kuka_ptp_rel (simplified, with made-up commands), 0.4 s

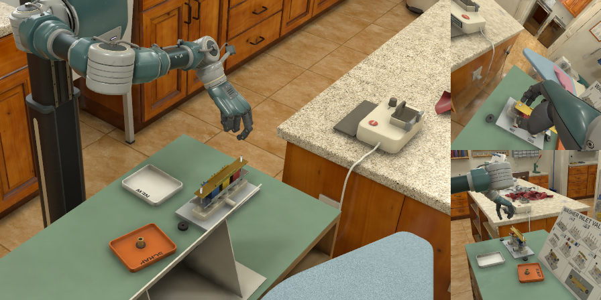R joints 99 16 -107 110 56 -79 103, 503 84 1017, 0 1 -100, 100 -1 0, 31, tips 15 24 125, 24 70 126, 6 70 125, -10 40 66, -22 39 60. Torso joints 753. Base. Camera 1312 -1154 2045, -45 67 -59, 81 59 5

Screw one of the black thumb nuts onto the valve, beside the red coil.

PTP_REL {A1 -5.18, A2 -6.93, A3 -3.58, A4 -4.22, A5 -4.83, A6 0.09, A7 5.24}
SET_torso({t1 -2.0})
